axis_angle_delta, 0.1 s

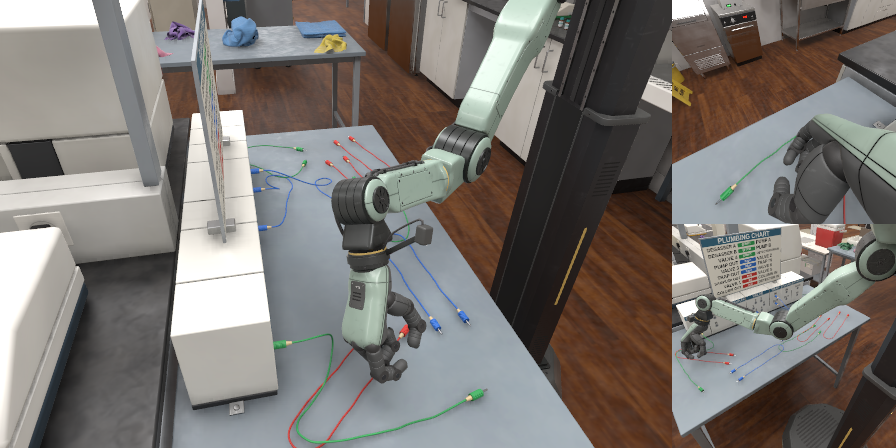R 484 512 84, -59 12 -80, 67 64 -39, 10, tips 22 36 129, 24 78 131, 7 53 89, -13 49 80. Base. Camera 685 953 680, -15 -80 -58, -98 18 0

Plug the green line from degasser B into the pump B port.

position: -2.2 1.3 -0.5; rotation: 0.27 -0.25 0.93 18.3; gripper: 1.0; thumb: 0.0 0.0 0.0; index: -0.1 0.0 0.0; middle: 0.0 0.0 0.0; ring: 0.0 -0.1 0.0
base: 0.0 0.0 0.0
